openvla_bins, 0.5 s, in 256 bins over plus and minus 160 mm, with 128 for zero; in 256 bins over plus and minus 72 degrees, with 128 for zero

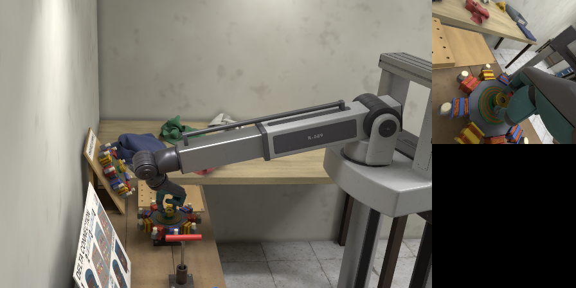R -151 216 1713, -9 91 40, 75 -21 63, 8, tips 16 27 122, 15 68 123, 7 33 70, -8 29 64, -17 31 56. Base. Camera 986, 7 -91 -40

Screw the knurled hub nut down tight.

128 128 128 126 148 137 0 126 118 131 127 139 130 128 128 128 128 128 128 128 128 128 128 128 128
